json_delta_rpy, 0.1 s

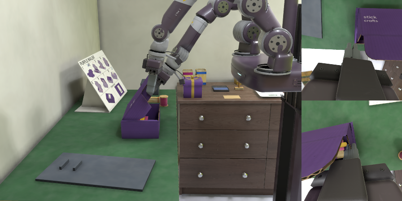R 519 -107 140, 61 -2 -79, -4 -100 0, 2. L 515 134 218, 20 0 -98, -20 -98 -4, 5. Base. Camera 495 1422 561, 2 -96 -29, -100 -1 -2

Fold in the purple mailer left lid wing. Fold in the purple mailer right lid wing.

{"right": {"grip": 0.00}, "left": {"position": {"x": 16.1, "y": 1.0, "z": 0.0}, "rotation": {"roll": 1.8, "pitch": -0.5, "yaw": -7.0}, "grip": 0.07}}
